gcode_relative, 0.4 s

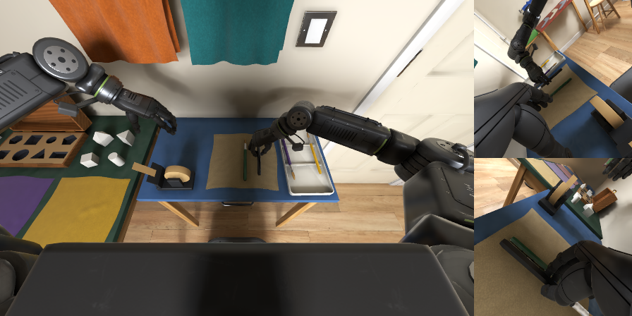R 444 -80 851, 0 0 -100, 3 100 0, 8, tips 12 29 104, 19 50 105, 5 50 105, -9 36 47, -18 35 43. L 420 230 1001, 0 0 -100, 0 100 0, 81, tips 13 10 103, 18 -89 104, 3 -90 105, -11 -90 102, -24 -88 86. Base. Head 0 58. Camera 122 1 1337, 53 0 -85, 0 -100 0

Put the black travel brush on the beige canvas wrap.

T1 G91 G1 X-1.3 Y13.1 Z-13.3 A0.0 B0.0 C0.0 S0.0
T2 G91 G1 X0.0 Y0.3 Z-0.1
